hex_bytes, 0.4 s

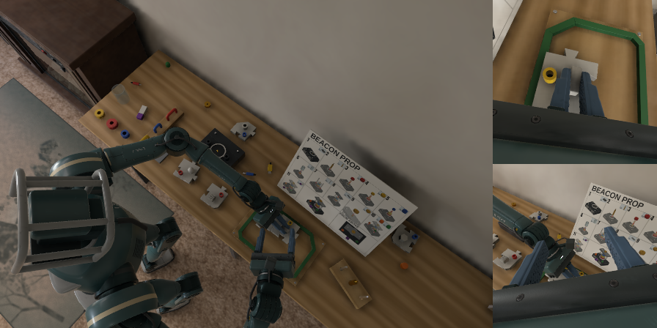R 77 988 205, 18 31 93, 95 -32 -8, 76. L 126 1274 282, 60 64 -47, -62 1 -78, 13. Base. Camera 1324, -1 92 39, 100 1 0

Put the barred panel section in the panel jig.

8008008008008008004F27B57FA83D800800800FFF800800800
